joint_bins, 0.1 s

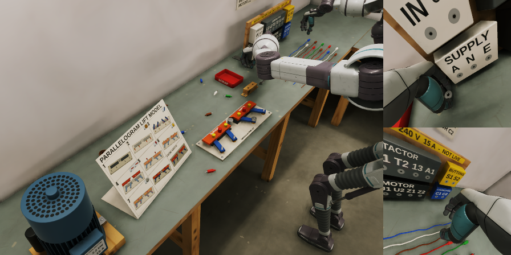R joints 111 88 -93 94 -122 56 -123, 662 -741 154, 0 0 -100, 77 -63 0, 38, tips 21 28 154, 34 87 154, 9 87 154. L joints 101 -7 -92 60 39 -69 76, 835 -290 21, 0 0 -100, -100 2 0, 19, tips 19 -36 153, 33 -77 155, 9 -74 154. Torso joints 423. Base. Camera -6 1364 1085, 47 -58 -67, -78 -63 0

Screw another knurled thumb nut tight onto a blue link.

128 128 128 128 128 128 128 82 128 128 128 128 128 128 128 128 128 128 128 128 128 128 128 128 36 128 126 128 128 129 128 128 127 128 128 128 128 128
